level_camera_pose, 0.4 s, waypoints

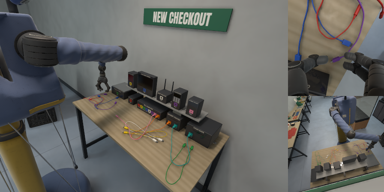R -401 727 1521, 0 100 0, -90 0 43, 40, tips 0 -32 158, 15 31 160, -15 31 160. Base. Camera 787, 3 45 89, 100 -6 0
R400682630500600500410500543040t500500500i500500500m500500500 B500500500

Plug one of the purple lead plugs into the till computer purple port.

R398682629500600500408500538030t500505500i500495500m500490500
